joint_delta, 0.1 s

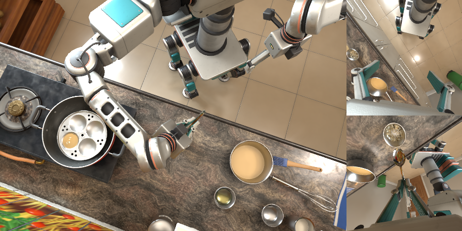R joints 111 70 -99 89 -81 115 57, 489 -380 220, -20 63 -75, -95 -30 0, 8. L joints 121 2 -85 90 -102 117 -128, 414 -65 290, 0 0 -100, 0 100 0, 144. Torso joints 246. Camera 588 -495 1068, -18 7 -98, 43 90 -1

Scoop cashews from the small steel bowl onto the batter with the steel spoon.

R456449455391514592288499 L498500499499500499500500
